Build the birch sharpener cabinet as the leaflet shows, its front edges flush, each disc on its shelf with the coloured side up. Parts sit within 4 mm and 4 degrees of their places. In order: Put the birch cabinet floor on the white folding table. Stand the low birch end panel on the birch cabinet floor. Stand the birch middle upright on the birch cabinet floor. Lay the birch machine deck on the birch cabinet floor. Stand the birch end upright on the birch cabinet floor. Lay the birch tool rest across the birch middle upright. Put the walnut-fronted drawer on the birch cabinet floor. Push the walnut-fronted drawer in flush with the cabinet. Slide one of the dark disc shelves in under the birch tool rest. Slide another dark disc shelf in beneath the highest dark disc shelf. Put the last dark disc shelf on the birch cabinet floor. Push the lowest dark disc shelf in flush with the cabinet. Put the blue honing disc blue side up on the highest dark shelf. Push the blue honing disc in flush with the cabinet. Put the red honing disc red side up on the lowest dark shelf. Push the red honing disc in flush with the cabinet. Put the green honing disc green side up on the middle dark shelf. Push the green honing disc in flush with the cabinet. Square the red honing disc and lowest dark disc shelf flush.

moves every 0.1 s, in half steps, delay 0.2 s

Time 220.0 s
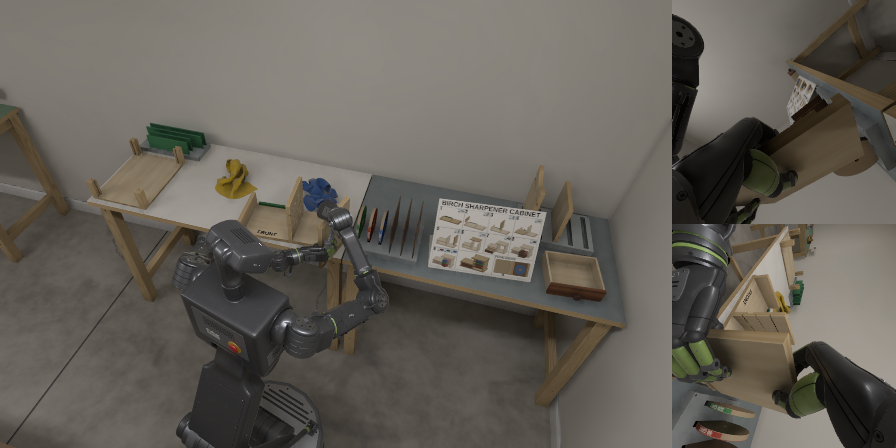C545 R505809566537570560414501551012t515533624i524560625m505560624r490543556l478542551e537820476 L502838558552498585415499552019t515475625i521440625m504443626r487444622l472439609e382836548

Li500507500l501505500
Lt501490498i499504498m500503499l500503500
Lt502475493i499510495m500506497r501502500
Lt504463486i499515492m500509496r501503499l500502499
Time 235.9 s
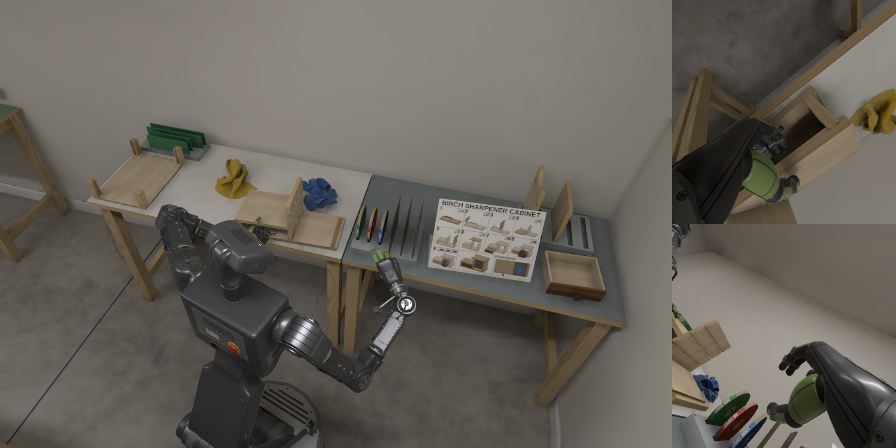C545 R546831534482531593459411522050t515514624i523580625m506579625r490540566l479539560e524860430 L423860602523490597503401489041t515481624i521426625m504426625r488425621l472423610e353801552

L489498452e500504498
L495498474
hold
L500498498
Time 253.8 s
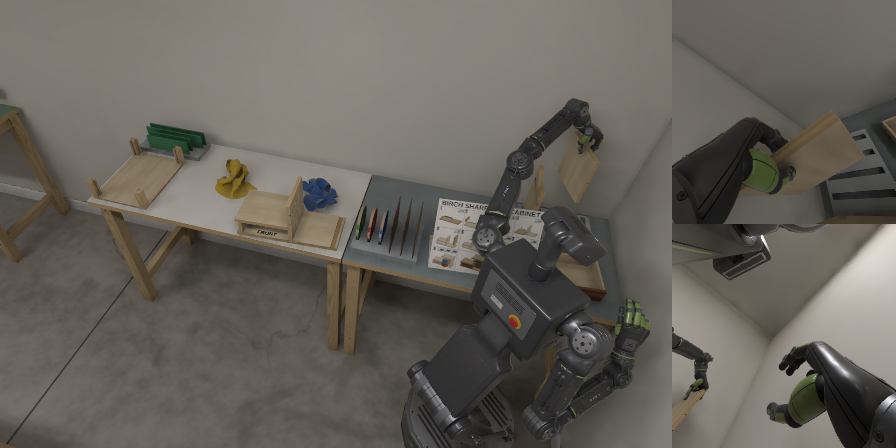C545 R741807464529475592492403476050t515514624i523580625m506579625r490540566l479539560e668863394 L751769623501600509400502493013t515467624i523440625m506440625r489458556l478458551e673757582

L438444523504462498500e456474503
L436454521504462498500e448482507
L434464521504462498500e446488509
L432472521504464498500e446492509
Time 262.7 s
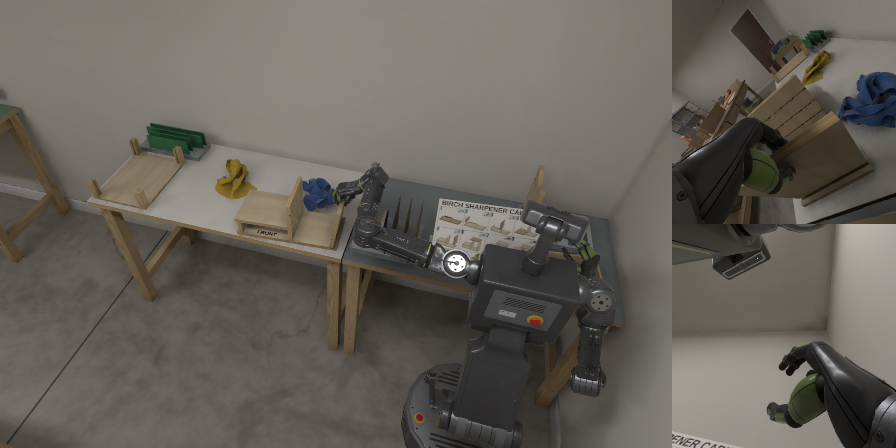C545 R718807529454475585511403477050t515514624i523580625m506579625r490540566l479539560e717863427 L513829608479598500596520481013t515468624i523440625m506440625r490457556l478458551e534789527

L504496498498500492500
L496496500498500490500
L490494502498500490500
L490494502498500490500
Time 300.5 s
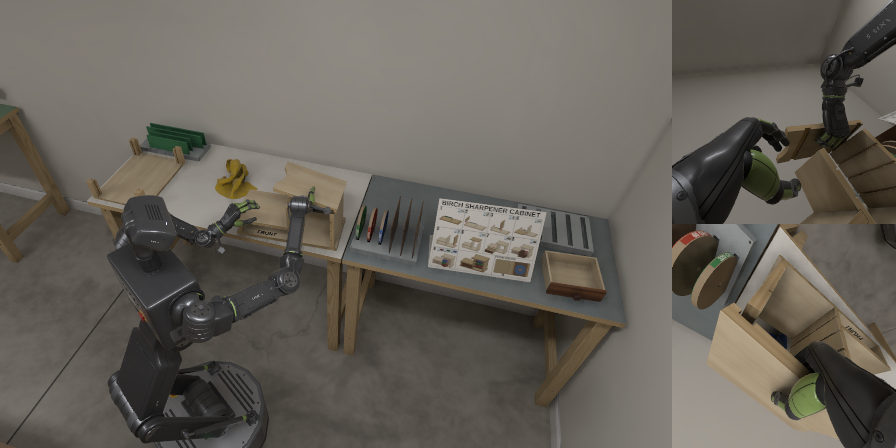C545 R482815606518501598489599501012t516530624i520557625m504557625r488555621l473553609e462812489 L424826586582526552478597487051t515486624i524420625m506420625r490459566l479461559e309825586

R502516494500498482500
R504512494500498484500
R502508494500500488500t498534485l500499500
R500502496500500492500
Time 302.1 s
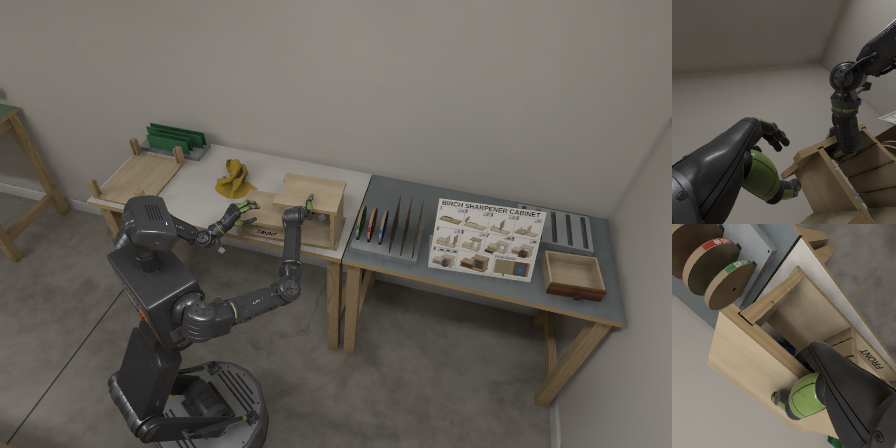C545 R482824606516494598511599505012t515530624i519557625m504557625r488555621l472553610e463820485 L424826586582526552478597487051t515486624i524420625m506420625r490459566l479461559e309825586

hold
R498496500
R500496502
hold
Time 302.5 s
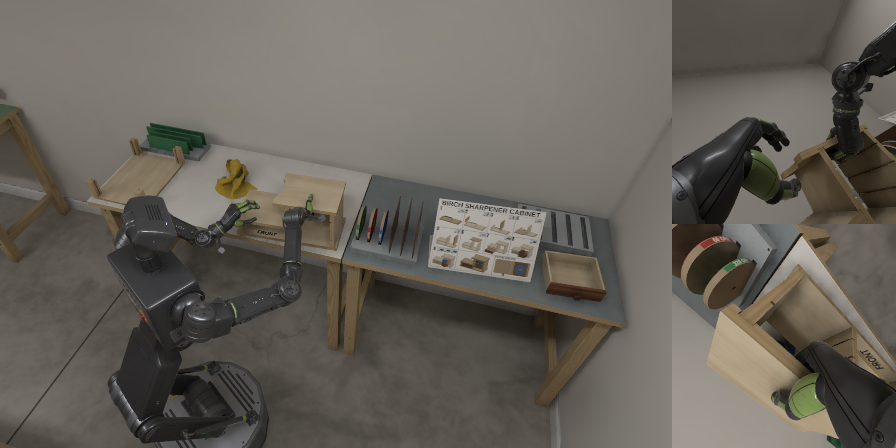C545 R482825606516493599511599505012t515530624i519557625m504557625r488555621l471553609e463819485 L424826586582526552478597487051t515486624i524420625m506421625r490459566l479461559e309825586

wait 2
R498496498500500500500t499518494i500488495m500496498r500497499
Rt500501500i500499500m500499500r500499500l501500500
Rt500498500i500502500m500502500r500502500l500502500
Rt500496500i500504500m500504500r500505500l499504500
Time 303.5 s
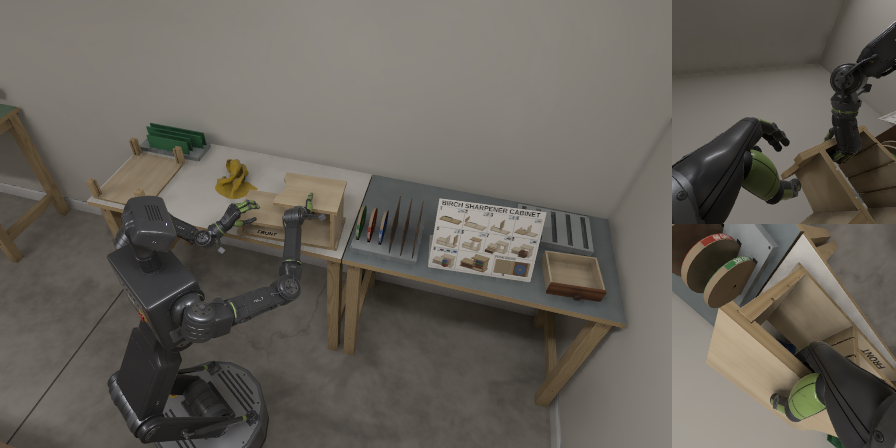C545 R482824607515493599511599505022t515525624i519563626m504563625r488562622l470559609e463819485 L424826586582526552478597487051t515486624i524420625m506420625r490459566l479461559e309825586

hold
Rt500501500
hold
hold
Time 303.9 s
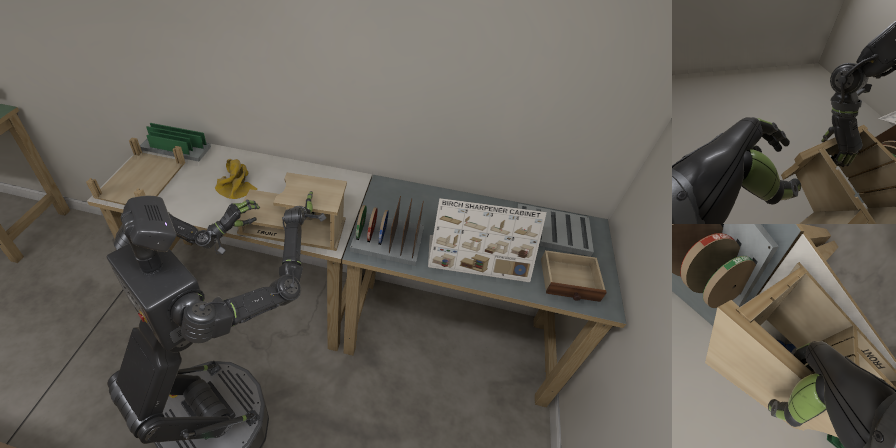C545 R482824607516493599511599505042t515518624i520575625m504575625r487575622l472576609e463819485 L424826586581526552478597487051t515486624i524420625m506421625r490459566l479461559e309826586

hold
R500498496
R500500496
hold
R500498496
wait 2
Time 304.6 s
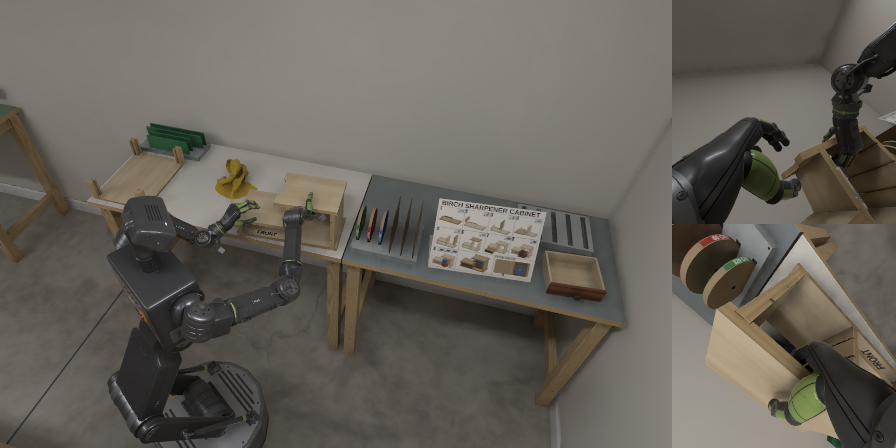C545 R482825606516493599511599505041t515519624i521575626m504575625r487575622l472577609e463819485 L424826586582526552478597487051t515486624i524420625m506421625r490459566l479461559e309826586

hold
Lt500502501i500496501m500499501r500501501
Lt500510501i499488501m500492501r500503512l501501504
Lt500519500i498483501m499482501r498488541l501499526
Lt500522498i497479498m498477500r496460554l497476546
Lt500517498m498482499r497435540l492441539
Lm499490499r500452517l492438516
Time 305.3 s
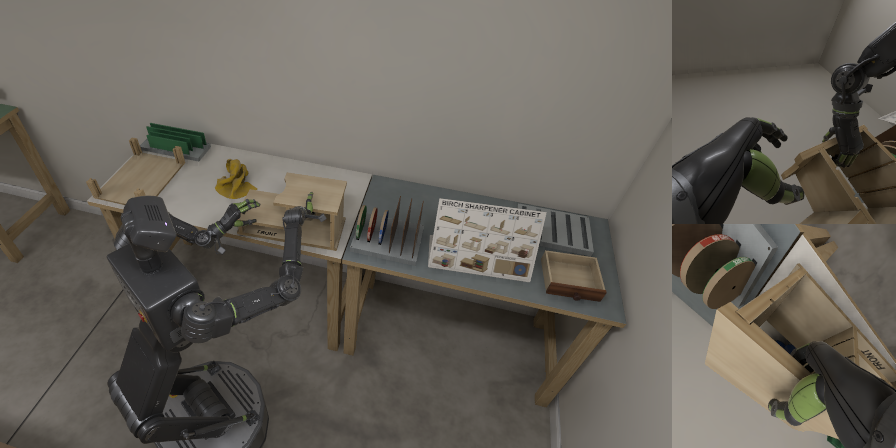C545 R482825606516493599511599505041t515519624i521575626m504575625r487575622l472577609e463819485 L424826586582526552478597487079t515500625i523405627m506408626r489458595l480463576e309826586

Lr501475500l497464499
Lr501488498l500487495
R500498492 L502496494t500493501i500505501m500506499r500500498l501507503
R495496474 L518492484498498502500t500483501i500512501m500512500r500509499l501510504
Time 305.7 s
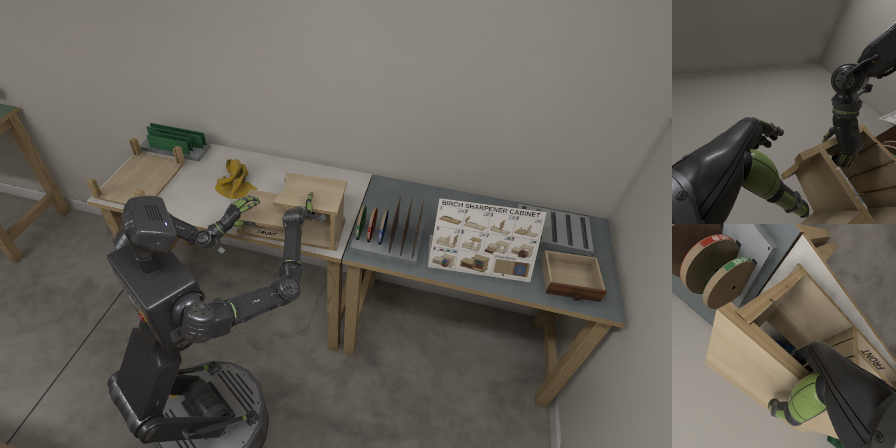C545 R482825606516493599511599505041t515519624i521575626m504575625r487575622l472577609e463819485 L424826586582526552478597487096t515512623i521395624m504394626r488401623l472401605e309826586

R491496452 L537486471494496502500t500484501i500514501m500512500l500505502
R489496432 L559480457490490504500t500488500i500511500m500513500r500511500l500503501
R486496418502502500500 L577474446488484506500i500504500m500505500r500505500l499500500e622544492
R484496412 L585470442484482508500i500504500m500505500r500505500e646540481
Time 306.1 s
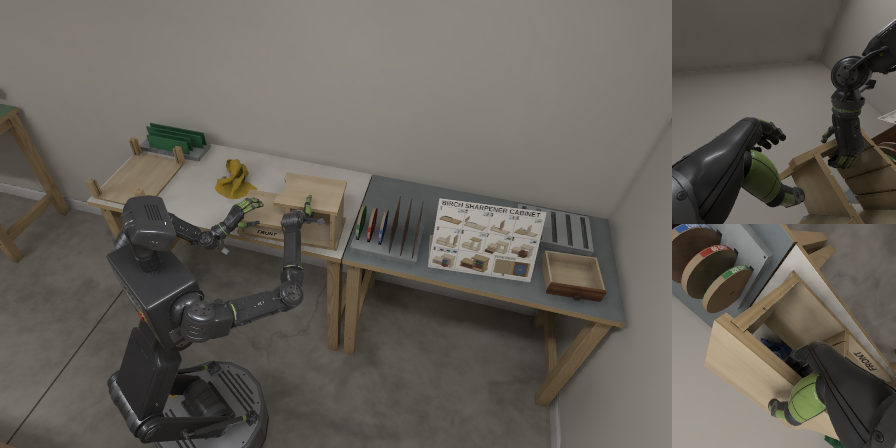C545 R480825600516493599511599505041t515519624i521575626m504575625r487575622l472577609e465821481 L430824583580529553477596483075t515496624i521408626m504406625r488407622l473411609e314829586

R484496412 L587470440482480510500t500496500i500501500m500501500r500502500e655534465
R488498408504500506500 L583472440484482510500t500489500i500504500m500502500e651524449
R494498402508500514500 L579472444486484508500t500497500i500501500e635508445
R500500402512500522500 L561478455490488506500t500503500i500501500m500502500l499496499e601498454
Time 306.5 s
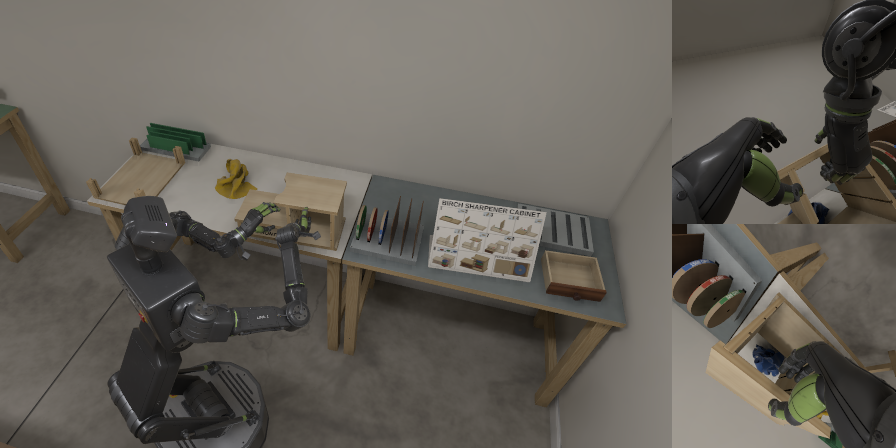C545 R477824581517492598510599506041t515519624i521575626m504575625r487575622l472577609e471827465 L449819570570541559474591468065t515491624i521412626m504412625r488413622l473413610e344838582

R504500408517502528500 L541484469494494502500
R502500420517502532500 L520490486
R501500428517500532500 Lt500502500l501500500
R501500434519500532500 Ll500501500
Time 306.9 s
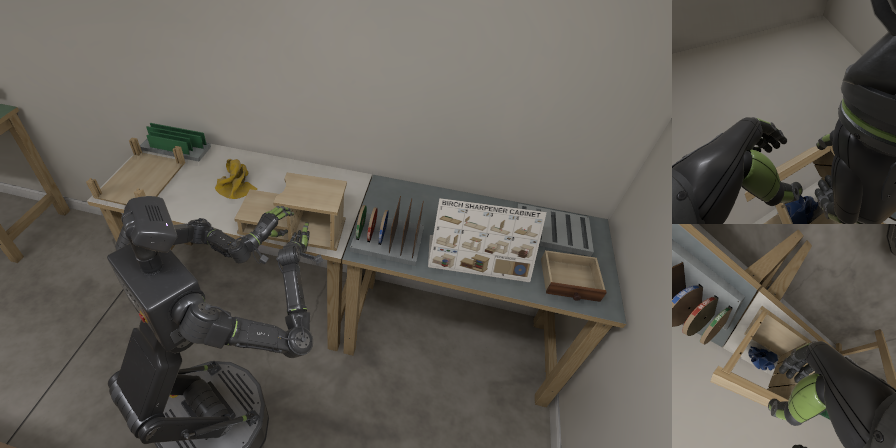C545 R478825560520486597492598516041t515519624i521575626m504575625r487575622l472577609e474833444 L461815562563547561473588460063t515491624i521414626m504413625r488413622l472410609e367838572

R503500438519502532500 L496498500500500500500
R503500440517502532500
R501500440517500530500 Ll500498499
R501500442517500530500e486484422 Ll500498499
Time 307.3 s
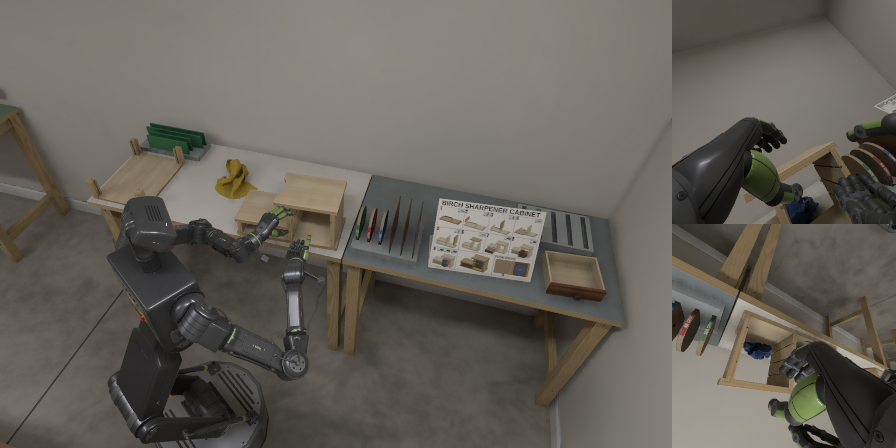C545 R479825546526479594468590529041t515519624i521575626m504575625r487575622l472577609e472835425 L461815562563547561473588460064t515492624i521414626m504413625r488413622l473414610e368838571

R501500444517502530500e487478426
R499500444517502532500 Ll500498499
R497500444517500532500 Ll500498499
R499498444519500532500
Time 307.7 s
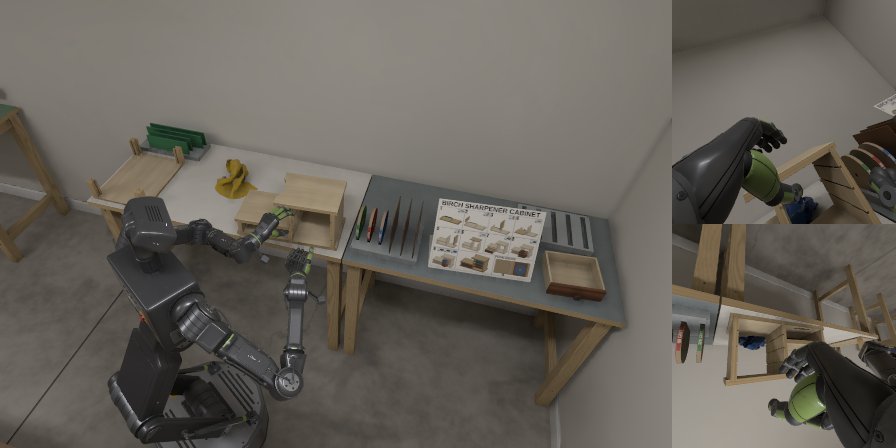C545 R481826533533474591449576540041t515519624i521575626m504575625r487575622l472577609e469832408 L461815562563547561473588460064t515493624i521414626m504413625r488413622l474416610e368838571

R501500446519502532500 Ll499498499
R503500444517502530500 Ll499497499
R501500442517502530500e433548461
R501498440517502532500e423558467 Ll499496499
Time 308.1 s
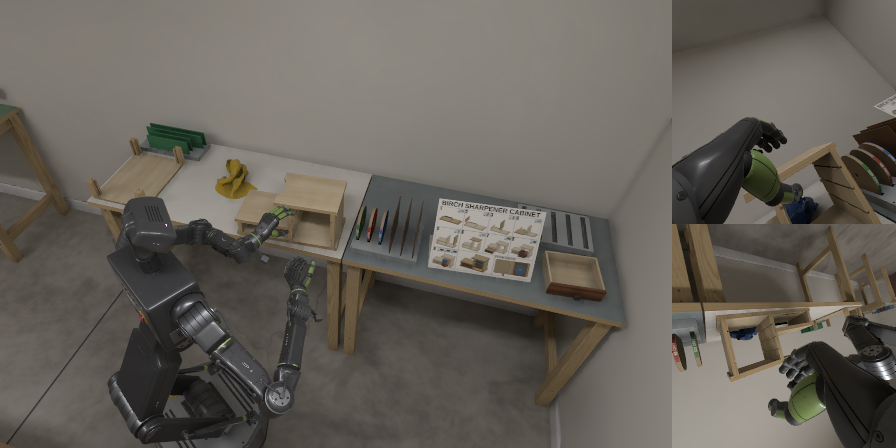C545 R482826520541471587433555550041t515519624i521575626m504575625r487575622l472577609e463827394 L461815562564547561473588460064t515493624i521414626m504413625r488413622l474417611e368838571

R501498436517502532500e419554472
R501500432517502532500
R503500428519502532500
R503500424519502532500
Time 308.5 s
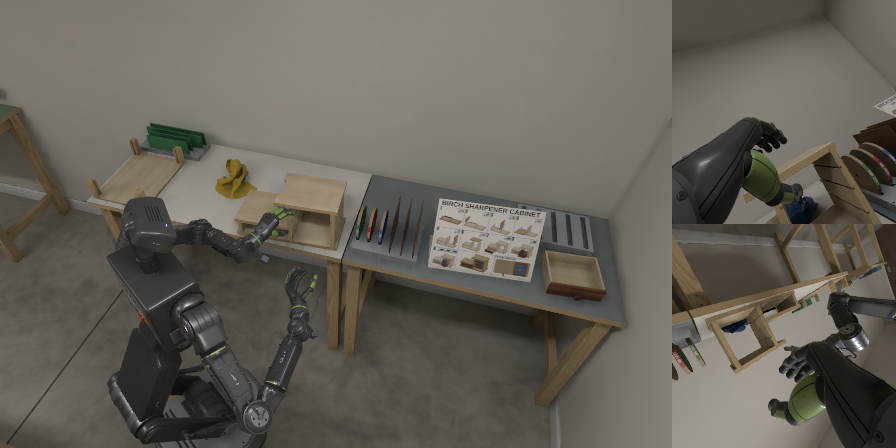C545 R483826504550472582423528557041t515519624i521575626m504575625r487575622l472577609e443839384 L461815562564547561473588460064t515493624i521414626m504413625r488413622l474416611e368839571

R502500422515502528500
R503498434510502522500
R501498452508500516500
R497500474
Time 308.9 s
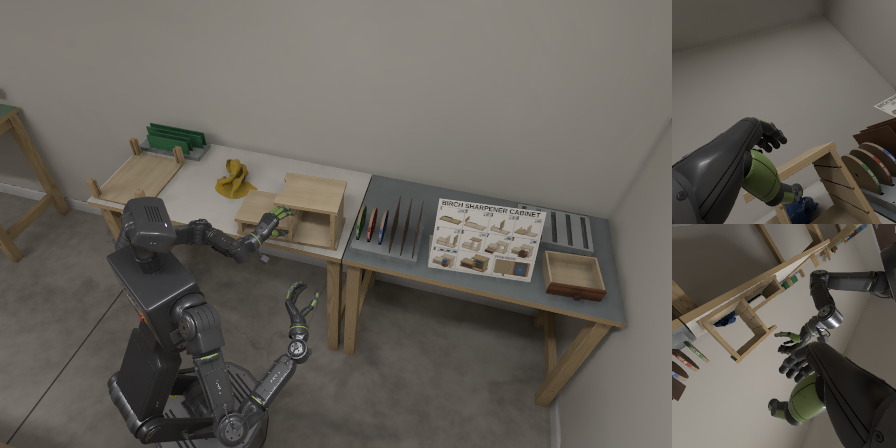C545 R485826489556474578420507560041t515519624i521575626m504575625r487575622l472577609e430843380 L461815562564547561473588460064t515493624i521414626m504413625r488413622l474416611e368839571

R496498492502500502500
hold
R498498502
hold
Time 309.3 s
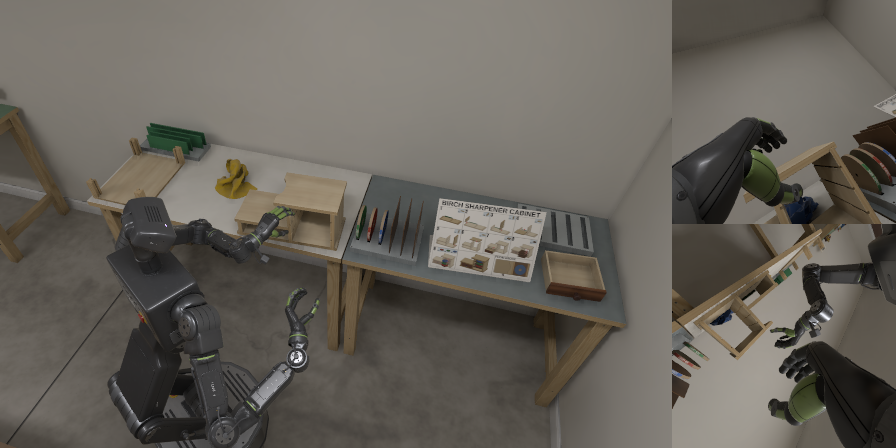C545 R485826484558474577420501560041t515519624i521575626m504575625r487575622l472577609e424844379 L461815562563547561473588460064t515493624i521414626m504413625r488413622l474416611e368838571

hold
R494498502 L496498502
R494498506
L494498502
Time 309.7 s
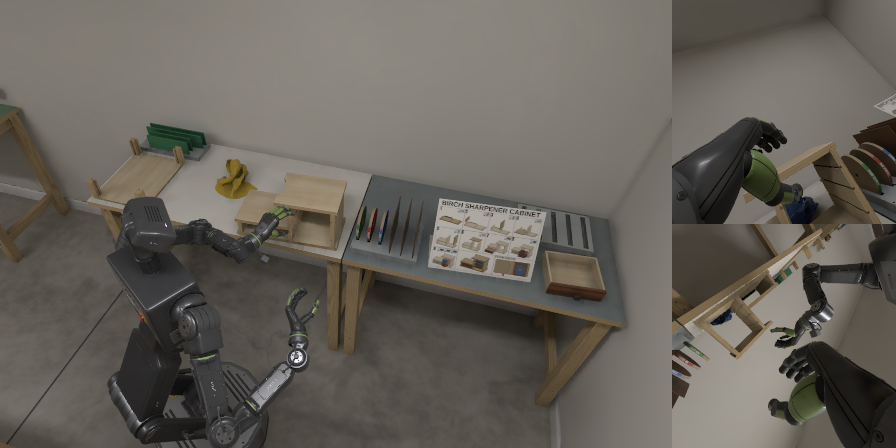C545 R485826484558474577420501560041t515519624i521575626m504575625r487575622l472577609e424844379 L461815562563547561473588460064t515493624i521414626m504413625r488413622l474416611e368838571

hold
R496498500
hold
L498498500
B502498500
B505495499
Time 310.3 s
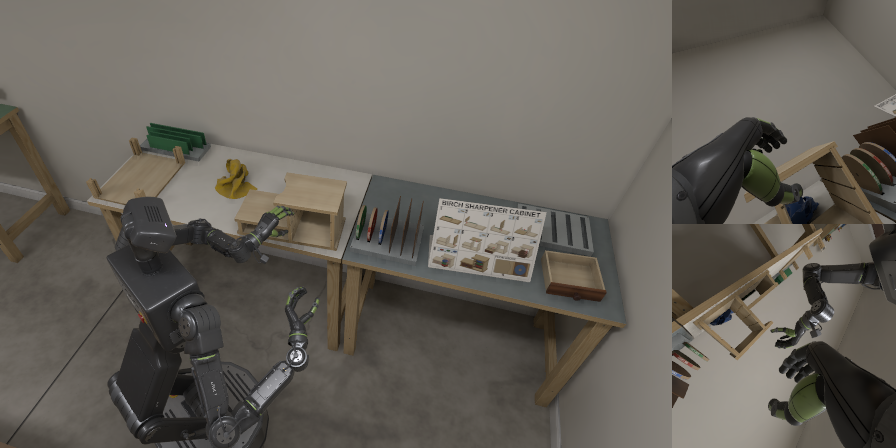C545 R485826484558474577420501560041t515519624i521575626m504575625r487575622l472577609e424845379 L461815562563547561473588460064t515493624i521414626m504413625r488413622l474416611e368839572

B508491498
B511488498
B514484498
B518481497
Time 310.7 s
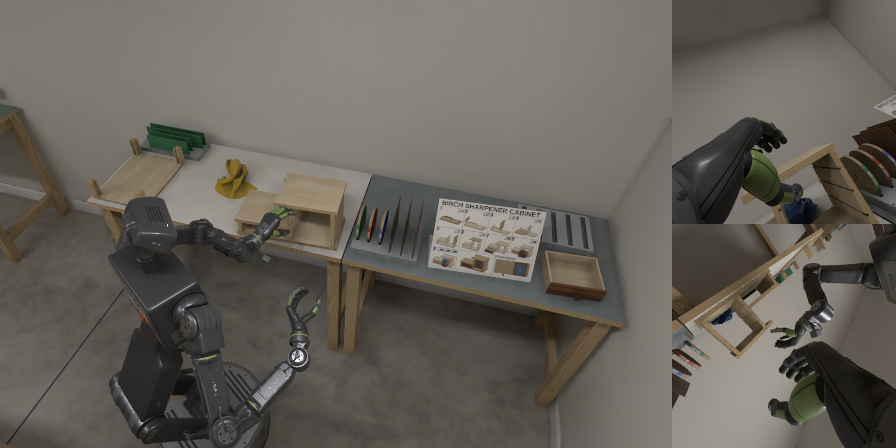C545 R488826484558474577420501560041t515519624i521575626m504575625r487575622l472577609e429845379 L464815562564547561473588460064t515493624i521414626m504413625r488413622l474416611e373839571

B521478496
B523475496
B525472496
B528469495
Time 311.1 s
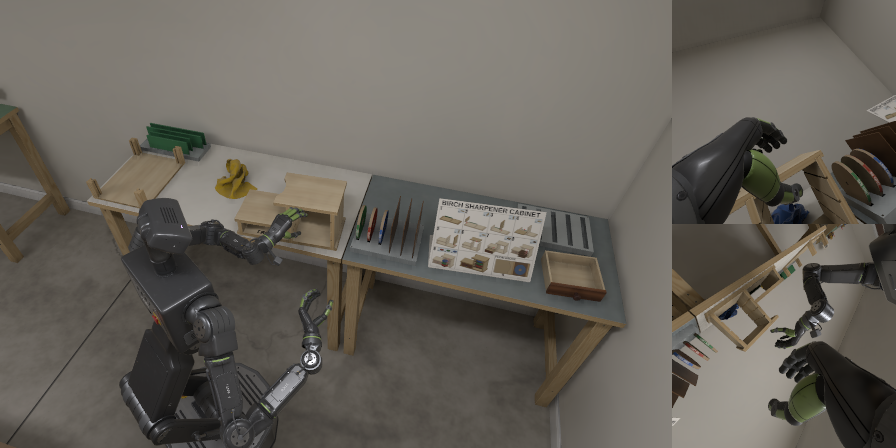C545 R499826482559474577421501561041t515519624i521575626m504575625r487575622l472577609e437845377 L475815560564547560473588461064t515493624i521414626m504413625r488413622l474416611e383839570

B531466494
B534463494
B536461494
B538459493
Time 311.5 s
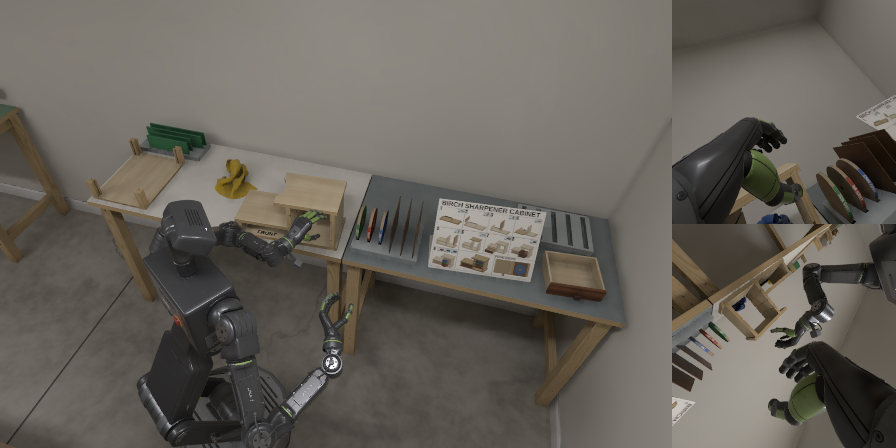C545 R517826478560474576422501562041t515519624i521575626m504575625r487575622l472577609e454845374 L495815556565547559472588461064t515493624i521414626m504413625r488413622l474416611e402839568

B539456493
B541454493
B543453492
B545451492
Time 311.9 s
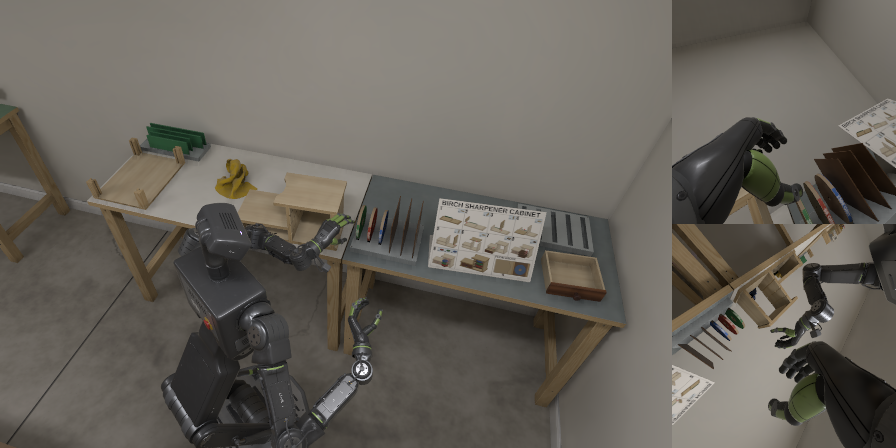C545 R542826473561474575423501564041t515519624i521575626m504575625r487575622l472577609e476845370 L521815552566547558471588461064t515493624i521414626m504413625r488413622l474416611e429839565

B546449492
B547448492
B548447491
B549446491
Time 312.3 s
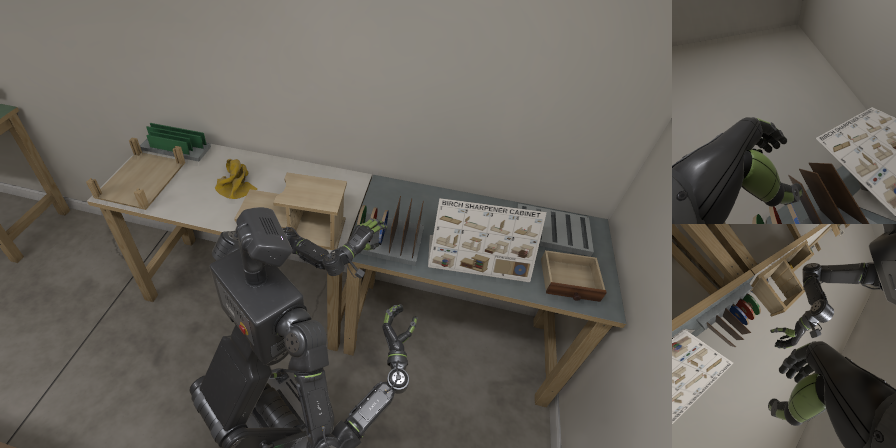C545 R571826465563474573425501566041t515519624i521575626m504575625r487575622l472577609e503845365 L552815545568547557470588462064t515493624i521414626m504413625r488413622l474416611e460839561

B549446491
B550445491
B550445491
B550445491
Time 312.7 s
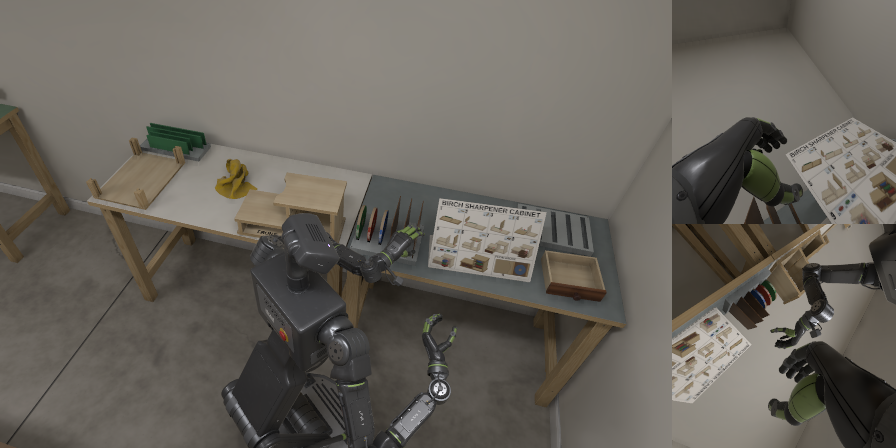C545 R603826457565474571426501568041t515519624i521575626m504575625r487575622l472577609e532845358 L586815536569547555469588463064t515493624i521414626m504413625r488413622l474416611e494839555

B550445491
B549445491
B548447492
B548448492
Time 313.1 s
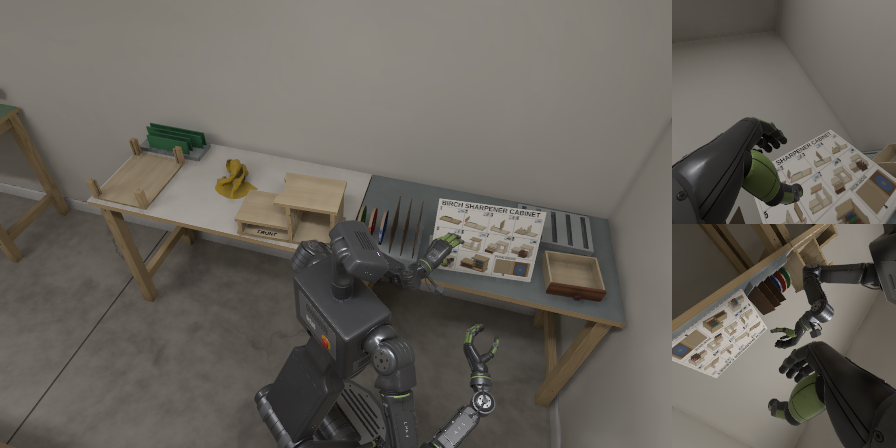C545 R635826447567474569428501570041t515519624i521575626m504575625r487575622l472577609e562845350 L621815527571547553468588464064t515493624i521414626m504413625r488413622l474416611e530839548

B547449492
B545450492
B544451492
B543453492
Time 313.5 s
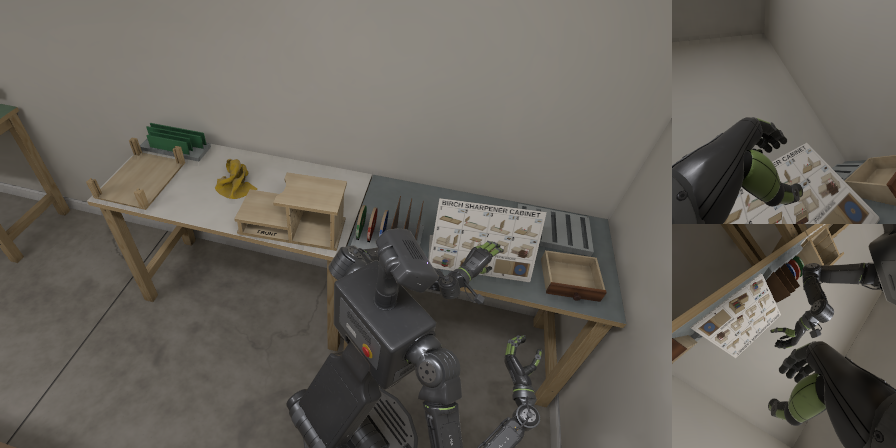C545 R666826437569474568430501571041t515519624i521575626m504575625r487575622l472577609e590844342 L653815517572547551467588465064t515493624i521414626m504413625r488413622l474416611e563839541

B541455492
B539457493
B537459494
B535462494
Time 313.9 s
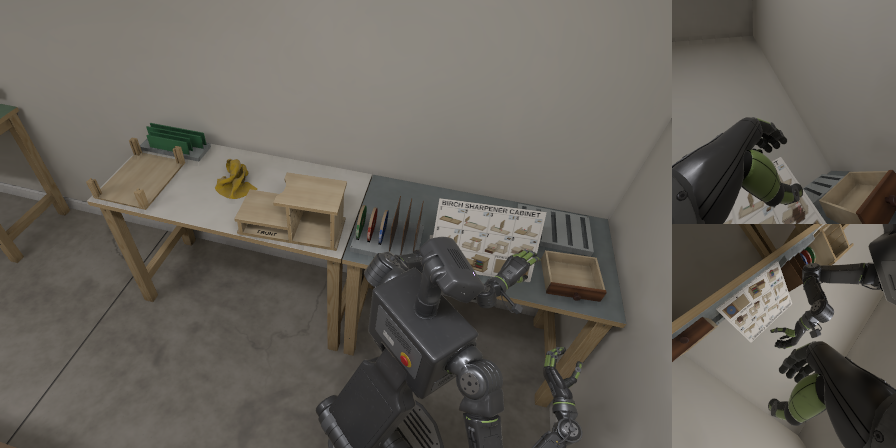C545 R693827427571474566432501573041t515519624i521575626m504575625r487575622l472577609e615844334 L683815507573547549467588466064t515493624i521414626m504413625r488413622l474416611e592839533

B532465494
B530467494
B527470495
B525473496
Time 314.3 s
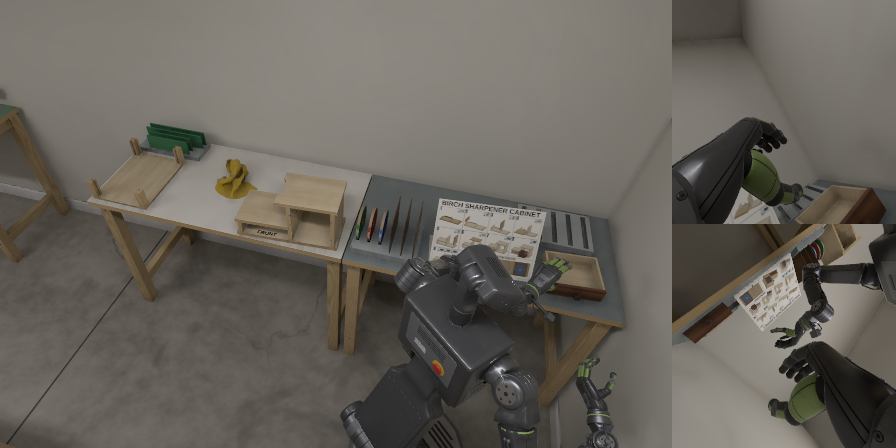C545 R715826418572474565433501574041t515519624i521575626m504575625r487575622l472577609e635844327 L706815499574547548466588466064t515493624i521414626m504413625r488413622l474416611e617839527

B522476496
B519479496
B516482497
B513486498
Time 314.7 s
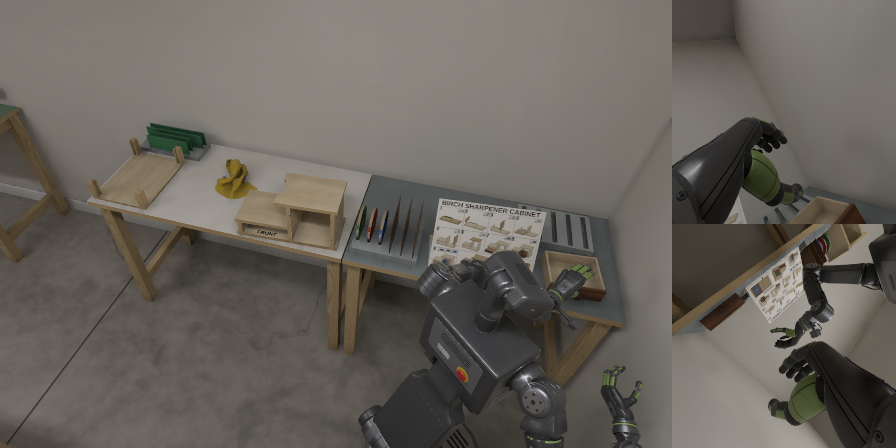C545 R732827411573474564434501575041t515519624i521575626m504575625r487575622l472577609e652844320 L725815492575547547465588467064t515493624i521414626m504413625r488413622l474416611e637839521

B510489499
B507493499
B504496499
hold
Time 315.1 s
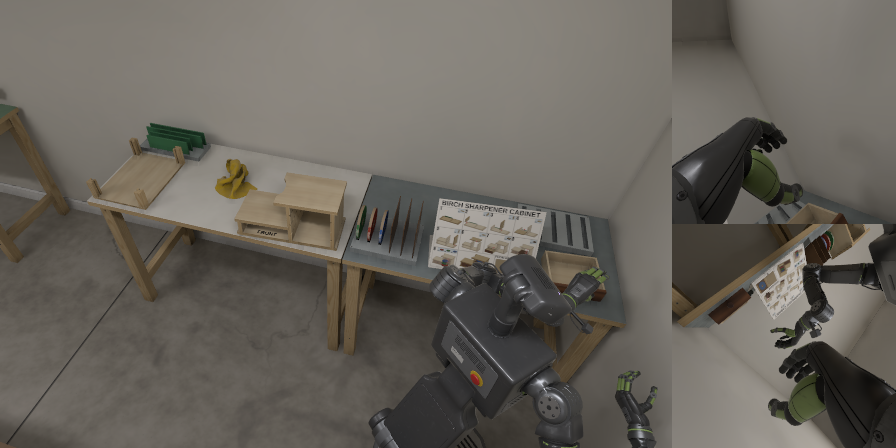C545 R739826408573474563435501576041t515519624i521575626m504575625r487575622l472577609e657844318 L732815489575547546465588467064t515493624i521414626m504413625r488413622l474416611e643839519

hold
hold
hold
hold
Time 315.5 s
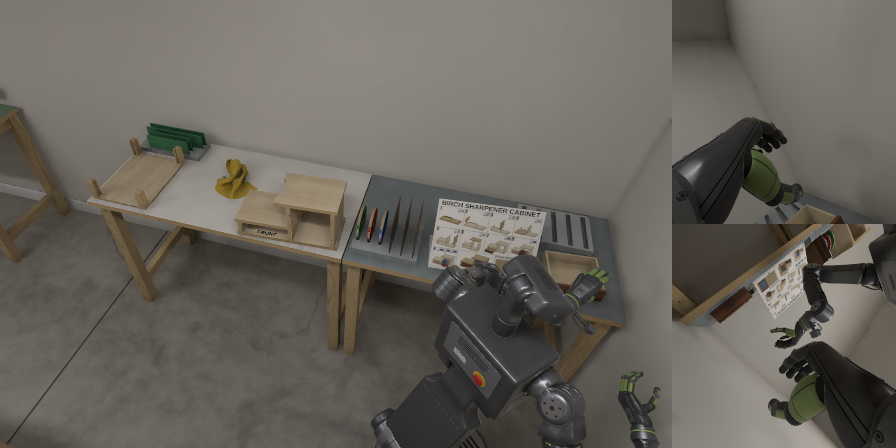C545 R740826408573474563435501576041t515519624i521575626m504575625r487575622l472577609e658844318 L734815489575547546465588467064t515493624i521414626m504413625r488413622l474416611e645839518

L498502494494498504500
L498508494490494510500
L512518518484488514500
L531524549480484516500
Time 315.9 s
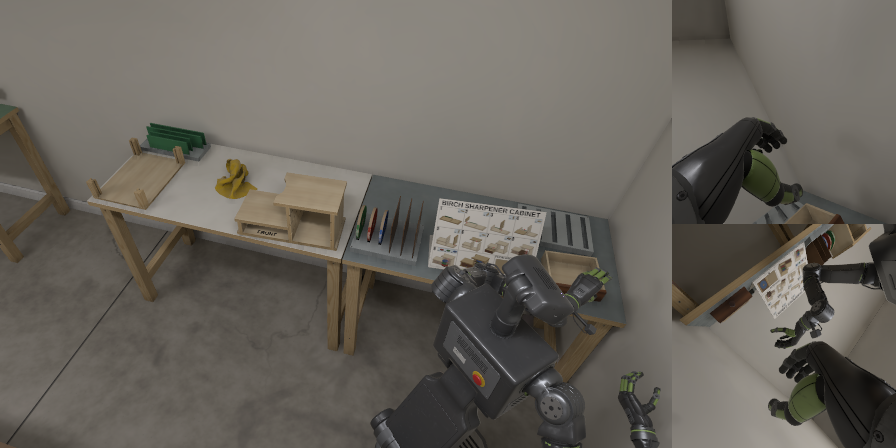C545 R741826408573474563435501576041t515519624i521575626m504575625r487575622l472577609e658845318 L734815488574549546464587465064t515493624i521414626m504413625r488413622l474416611e645839517

L537530563480482520500
L537534563478480520500e520488490
L533536559478478520500
L529536553480478520500
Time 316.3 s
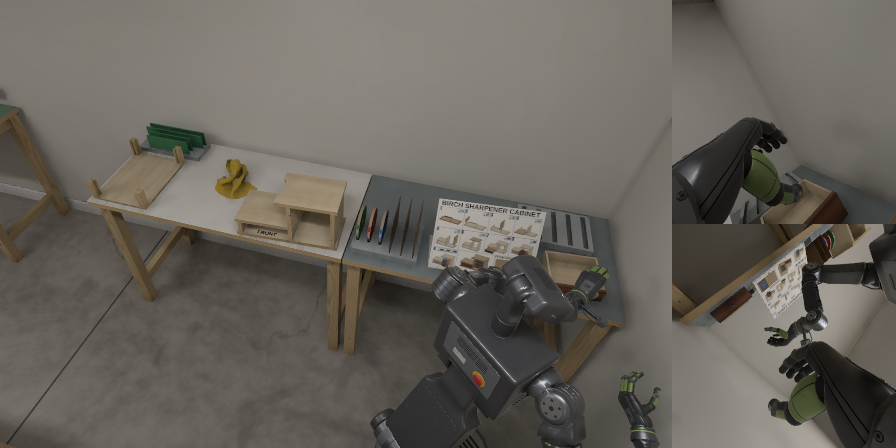C545 R740826408573474563435501576041t515519624i521575626m504575625r487575622l472577609e658845318 L739822496562564546458576450064t515493624i521414626m504414625r488413622l474416611e648839514

L525540548480478520500
L521544544480478520500
L517546538482478518500
L513546534484476518500
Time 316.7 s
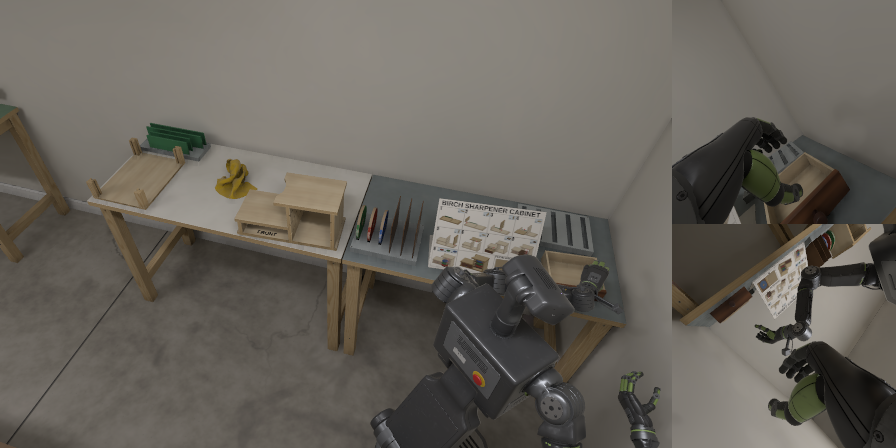C545 R741826408573474563435501576041t515519624i521575626m504575625r487575622l472577609e658845318 L746833509540581542458557430064t515493624i521414626m504414625r488413622l474416611e655836508

L509546530484474516500e527478473
L505544526484472516500e528470479
L498540522488472512500e528468483
L494536518490472510500e526470481
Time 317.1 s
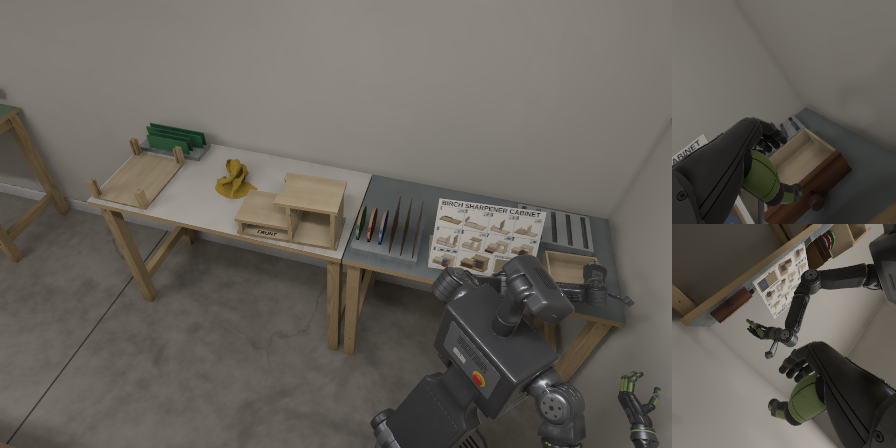C545 R741826408573474563435501576041t515519624i521575626m504575625r487575622l472577609e658844318 L749843516523590538464544418064t515493624i521414626m504414625r488413622l474416611e659833504

L494524514494476506500e522472484
L492514508496482504500e514480488
L494506504
L496500502500498500500
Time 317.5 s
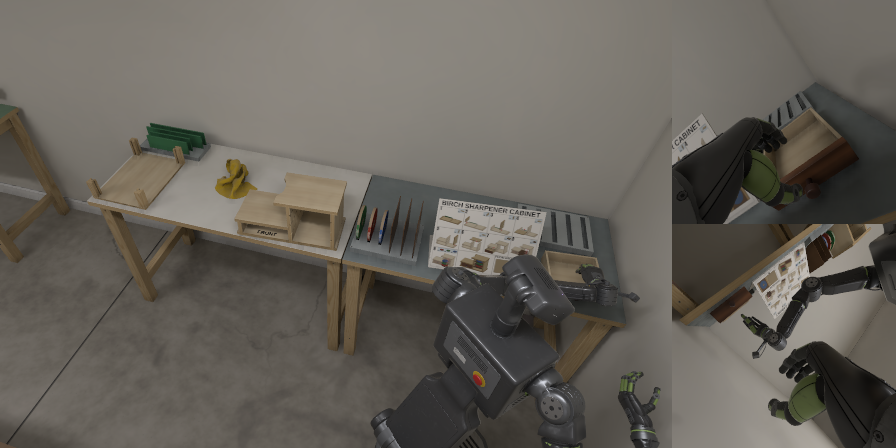C545 R741826408573474563435501576041t515519624i521575626m504575625r487575622l472577609e658845318 L748851519508594534479535409064t515493624i521414626m504414625r488413622l474416611e664827500

hold
hold
L496512502e498500502
L496528504e498500506
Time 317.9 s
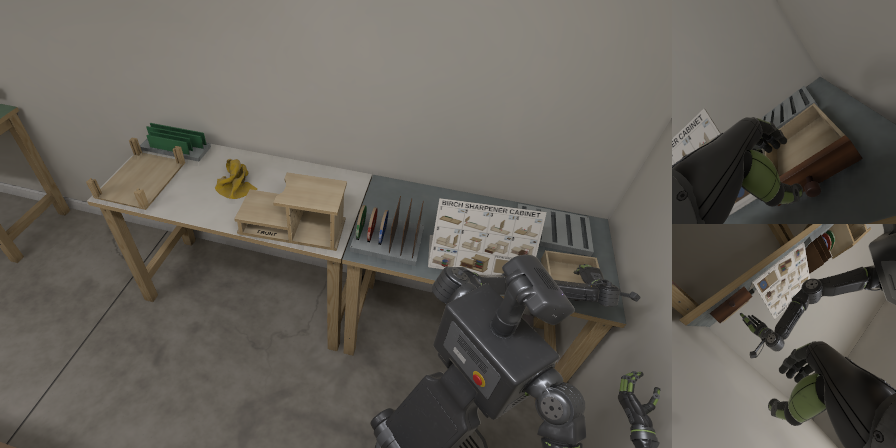C545 R740826408573474563435501576041t515519624i521575626m504575625r487575622l472577609e658845318 L747852520506594534482534408064t515493624i521414626m504414625r488413622l474416611e665826500

L496540506e496500508
L496544506e496502506
L496542504e498500502
L496538502
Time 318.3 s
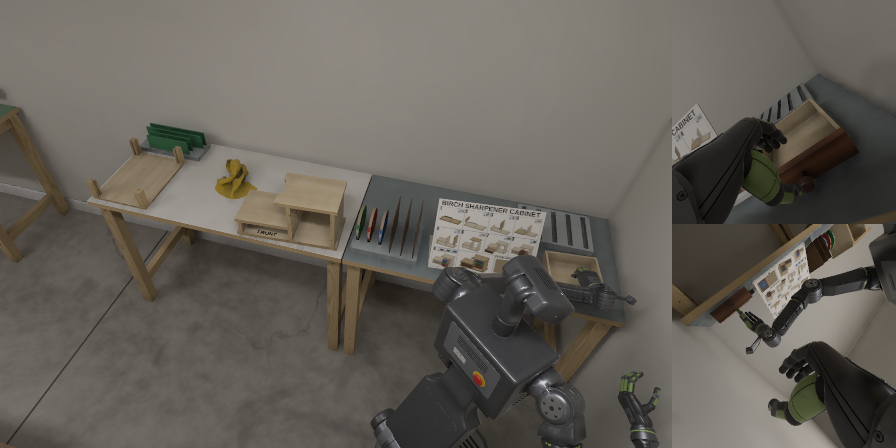C545 R741826408573474563435501576041t515519624i521575626m504575625r487575622l472577609e658845318 L747859521506594534482534408064t515493624i521414626m504414625r488413622l474416611e665826501

L496532500e502496500
L496528500e504492502
L498512502
L498502502
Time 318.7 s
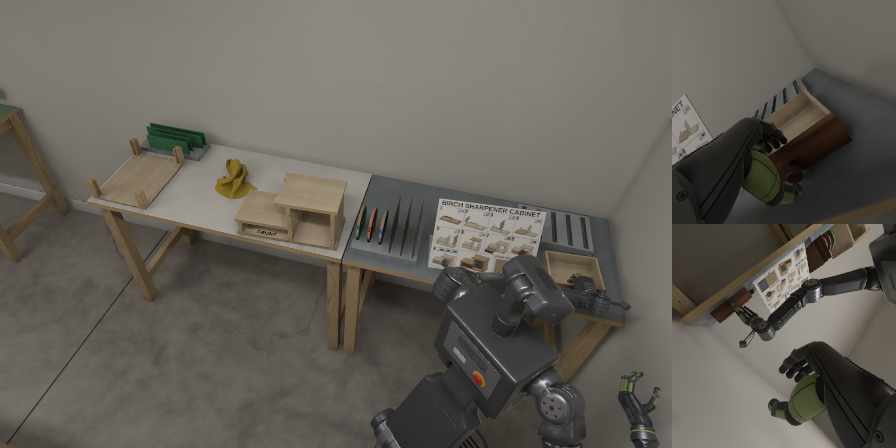C545 R741826408573474563435501576041t515519624i521575626m504575625r487575622l472577609e658845318 L747868521506594534482535408064t515493624i521414626m504414625r488413622l474416611e664826501

hold
hold
Lt500494500i500504500m500505500r500505500l499498499
Ll499498499
Li500504500m500505500r500505500l499498498
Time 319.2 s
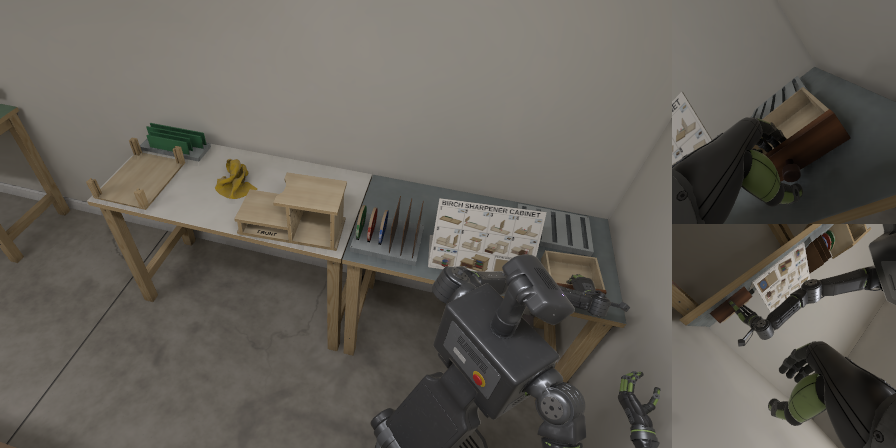C545 R740826408573474563435501576041t515519624i521575626m504575625r487575622l472577609e658844318 L747869521506594534482534408064t515493624i521414626m504414625r488413622l474416611e664825501

Lt500495500i500505500m500505500r500505500l499497498
Lt500496500m500505500r500505500
Lt500496500i500505500m500505500r500505500l500503499
Lt500496500i500505500m500505500r500505500l500505500
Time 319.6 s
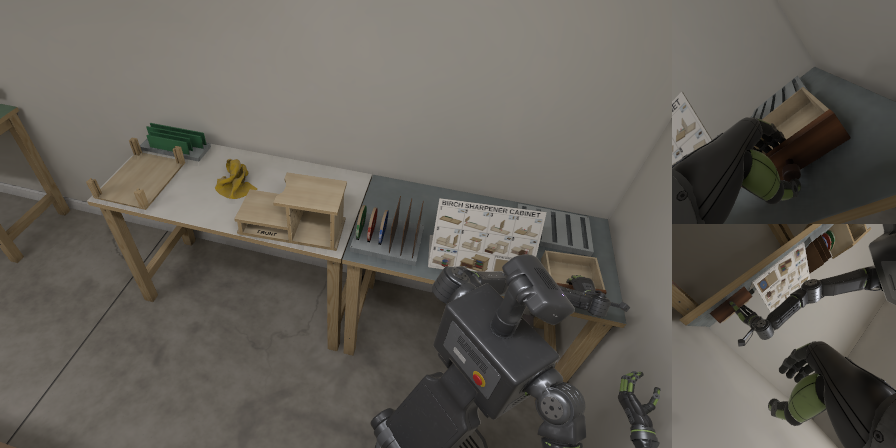C545 R741826408573474563435501576041t515519624i521575626m504575625r487575622l472577609e658844318 L747869521506594534482534408051t515486624i521420626m504421625r488420622l473415609e664826501

Lt500496500i500506500m500505500r500505500l500506500
Li500506500m499500500r500499500l500506500
Lt500495499i500503499m500502499r500501500l500509500
Lt501481496i500509498m500505498r500503499l500501500
Lt503467491i500516496m500509498r500505499l500502500
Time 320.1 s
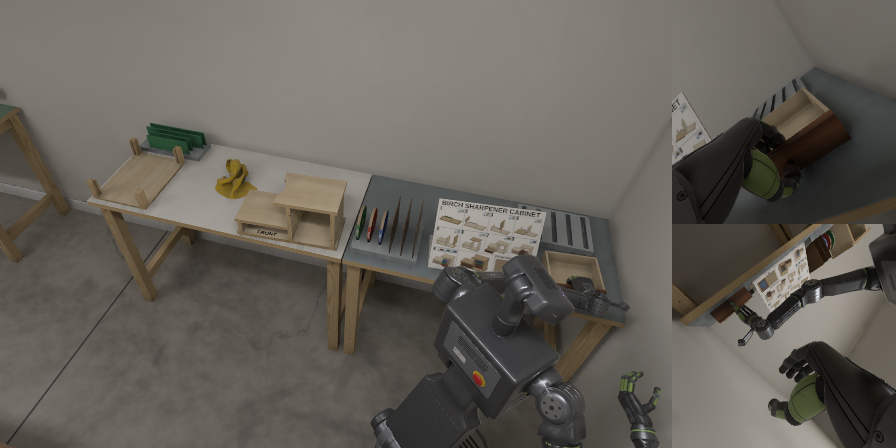C545 R741826408573474563435501576041t515519624i521575626m504575625r487575622l472577609e658844318 L747869522506594534482534408043t515483624i521426626m504425626r488423622l473422609e664825502

Lt503463488i500518495m500509497r500505499l500502500
Lt503464488i499520495m500511497
Lt503464488l500503500
Lr500505499
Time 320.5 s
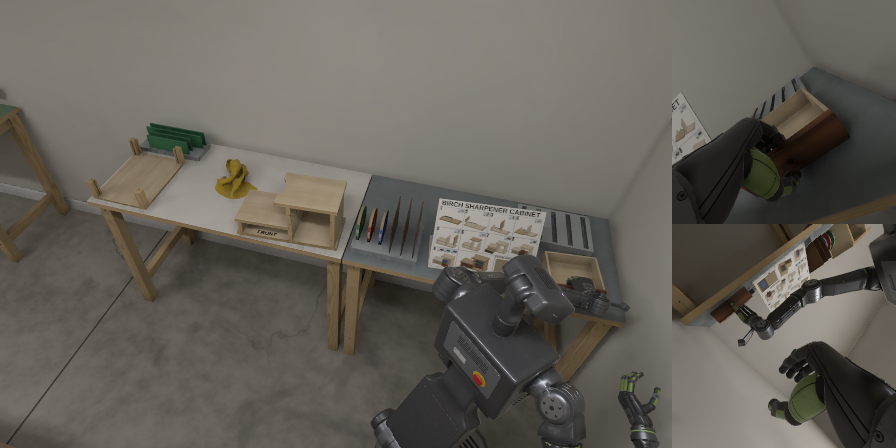C545 R741826408573474563435501576041t515519624i521575626m504575625r487575622l472577609e658844318 L747869521506594533482534408039t516480624i521426625m504426625r488425622l472422609e664825502

Li500521495
L496486500
L496468500e504480512
L498450500e506468516
